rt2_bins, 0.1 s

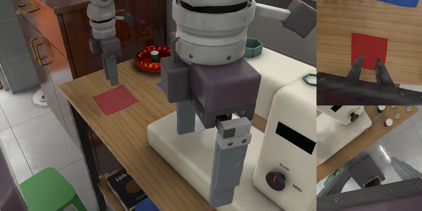R 359 -297 273, 0 0 -100, -38 -93 0, 110. L 493 234 83, 0 0 -100, -14 -99 0, 31. Camera 180 -468 536, 45 66 -60, 81 -59 -4

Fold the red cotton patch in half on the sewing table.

0 128 128 128 128 128 128 0 128 128 118 128 128 128 183
